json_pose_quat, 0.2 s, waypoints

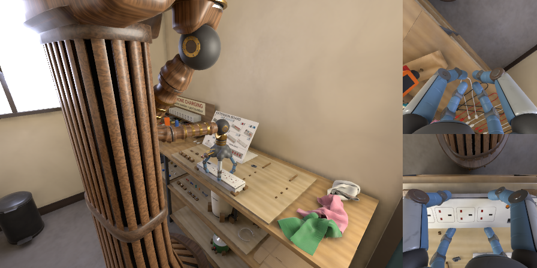R 407 -118 59, 0 2 -100, 84 55 1, 120, tips 0 -70 179, 69 -1 179, 0 70 179, -69 0 179. L 495 653 130, 0 0 -100, -98 18 0, 24, tips 0 22 179, 21 0 179, 0 -21 179, -22 0 179. Camera -393 -626 677, 72 58 -37, 63 -78 0
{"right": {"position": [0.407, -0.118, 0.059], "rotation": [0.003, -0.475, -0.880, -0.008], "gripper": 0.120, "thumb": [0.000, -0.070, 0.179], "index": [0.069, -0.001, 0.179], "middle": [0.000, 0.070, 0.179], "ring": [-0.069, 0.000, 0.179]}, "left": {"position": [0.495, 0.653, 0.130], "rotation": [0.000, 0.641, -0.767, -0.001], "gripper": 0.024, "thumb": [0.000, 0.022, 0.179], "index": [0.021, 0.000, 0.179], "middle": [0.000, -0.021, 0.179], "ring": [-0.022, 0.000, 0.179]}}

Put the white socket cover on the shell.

{"right": {"position": [0.407, -0.118, 0.055], "gripper": 0.105, "thumb": [0.000, -0.063, 0.177], "index": [0.057, 0.004, 0.178], "middle": [0.006, 0.059, 0.179], "ring": [-0.058, -0.005, 0.178]}, "left": {"index": [0.021, 0.000, 0.178], "middle": [0.000, -0.022, 0.179]}}
